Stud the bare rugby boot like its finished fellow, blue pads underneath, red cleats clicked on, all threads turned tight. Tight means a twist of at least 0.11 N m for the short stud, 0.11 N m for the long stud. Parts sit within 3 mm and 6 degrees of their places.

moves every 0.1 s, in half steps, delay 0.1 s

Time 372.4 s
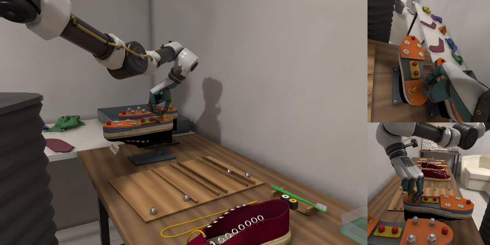C514 R478559541500600500401500516007t516534624i524553625m506560624r490543556l478542551e459507475

R496500492
R499500491
R501498492
R504498495
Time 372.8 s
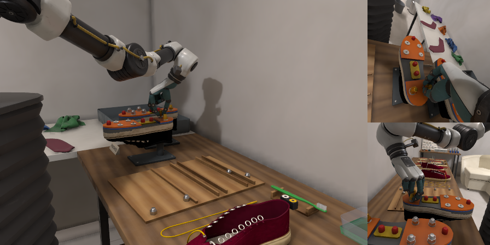C514 R478559541500600500401500517007t515534624i524553625m506560624r490543556l478542551e459508475

R503500499
R501496503t499507498i499498499
R499494504m500492497
R497496503
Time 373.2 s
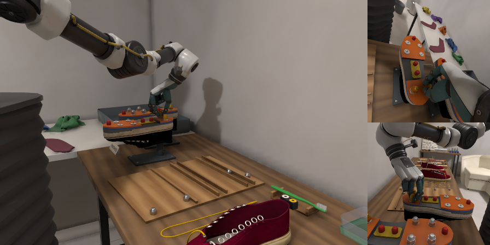C514 R479560541500600499401500516008t516535624i524554625m506561625r490543556l478542551e459506476

R494494504
R493494502
R492494499
R494496498
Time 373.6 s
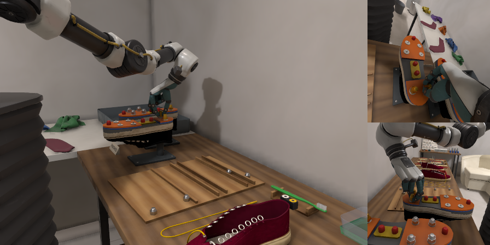C514 R478560541500600499401500516008t516534624i523554625m507560625r490543556l478542551e459507476

R499496497
R501494498
hold
hold
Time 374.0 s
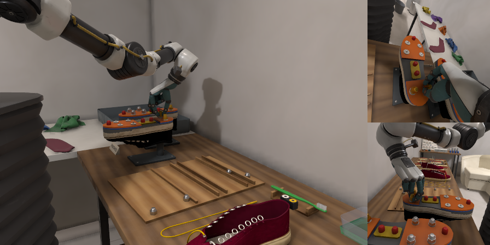C514 R478560541500600500401500516008t516534624i523553625m507560625r490543556l478542551e459507476

R500496500501524498500t499510497i500497499
R498496499501546498500t499516495i499494499m499491496
R496496499503562499500t499516494i499494498m499490495
R498496499502570501500m499489495
